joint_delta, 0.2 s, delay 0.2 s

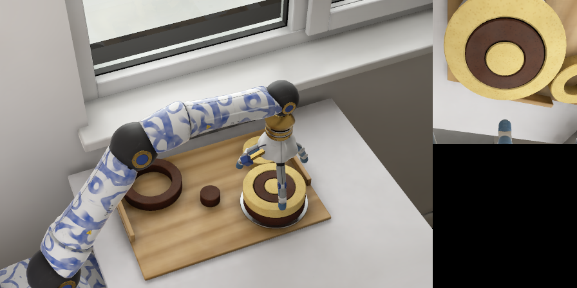R joints -1 35 -14 62 8 84 -73, 602 -60 106, 1 0 -100, 47 89 1, 142, tips 0 -88 143, 77 44 142, -77 44 143. Torso joints 435. Base. Camera -134 -906 1379, 39 57 -72, 82 -57 -1

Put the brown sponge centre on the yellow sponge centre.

R484468500551494481510493t500513504i488493504m513493503 B500500500
